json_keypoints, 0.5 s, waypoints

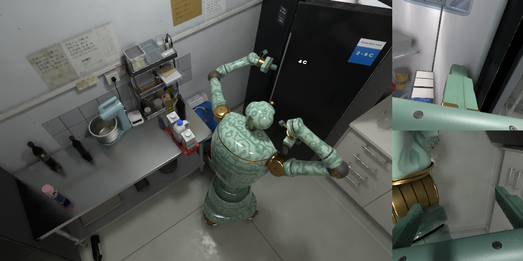R 164 -215 476, 18 -4 -98, 97 16 17, 100. L 584 221 454, 36 -93 -1, -93 -36 0, 0. Base. Camera -673 -489 1771, 32 44 -84, 77 -63 -3
{"right": {"points": [142.8, -210.3, 594.3, 105.9, -224.3, 466.1, 222.5, -205.6, 486.6]}, "left": {"points": [541.0, 333.0, 455.5, 574.6, 217.4, 453.8, 593.3, 224.5, 453.7]}, "base": [0.0, 0.0, 0.000]}

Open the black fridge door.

{"right": {"points": [142.9, -210.5, 594.3, 106.1, -224.4, 466.1, 222.6, -205.7, 486.5]}, "left": {"points": [483.7, 274.9, 454.4, 478.8, 154.6, 451.1, 498.8, 155.5, 451.0]}, "base": [0.0, -0.1, 0.000]}
